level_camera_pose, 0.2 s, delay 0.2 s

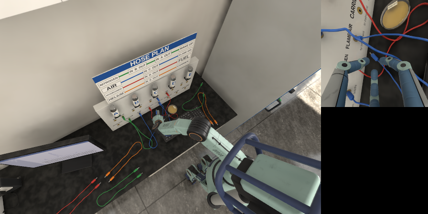R -7 1149 521, -3 67 74, 4 74 -67, 28, tips 0 -22 147, 19 11 146, -19 11 146. Base. Camera 1216, 1 89 46, 100 -1 0
R498787380497567574504574433028t500500500i500500500m500500500 B500500500

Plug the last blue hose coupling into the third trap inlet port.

R498792382496565576505576435028t500499500i500501500
